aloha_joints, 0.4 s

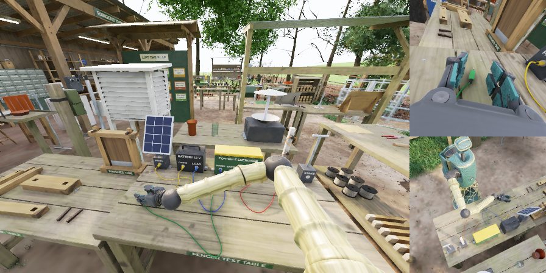R joints 85 25 74 114 6 40 85, 712 223 58, 59 72 -38, 78 -63 1, 51. Torso joints 597. Head -10 26. Camera 141 -16 657, 89 -15 -44, -17 -99 0
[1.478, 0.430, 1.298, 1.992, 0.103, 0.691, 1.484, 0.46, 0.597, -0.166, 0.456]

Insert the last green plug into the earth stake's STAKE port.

[1.432, 0.410, 1.299, 1.958, 0.060, 0.687, 1.489, 0.22, 0.597, -0.163, 0.456]
